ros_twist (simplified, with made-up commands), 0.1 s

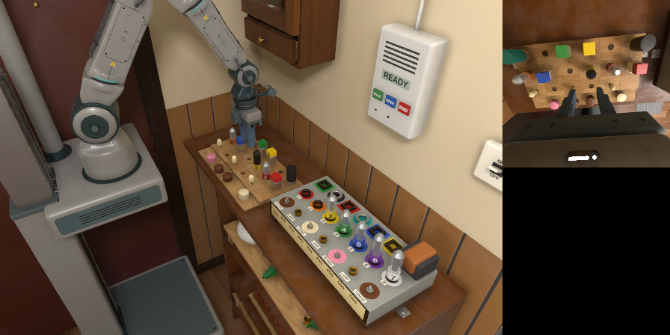R 466 -52 121, 0 -1 -100, 1 -100 1, 38. Base. Camera 39 -954 776, 34 72 -61, 88 -46 -5

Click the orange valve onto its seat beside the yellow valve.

twist: {linear: {x: 0.034, y: 0.284, z: -0.007}, angular: {x: 0.00, y: 0.00, z: 0.00}}
gripper: {position: 0.038}
cmd_vel: {linear: {x: 0.000, y: 0.000}, angular: {z: 0.00}}
